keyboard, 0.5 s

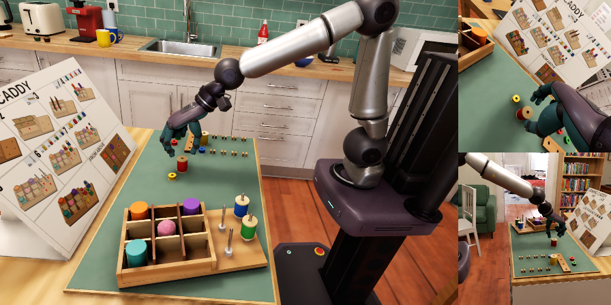R -90 386 625, 0 100 0, -98 0 -19, 41, tips 15 19 124, 24 75 126, 6 75 125, -10 40 66, -22 39 60. Base. Camera 1310, 5 52 85, 100 -10 0

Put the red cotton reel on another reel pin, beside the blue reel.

> f19
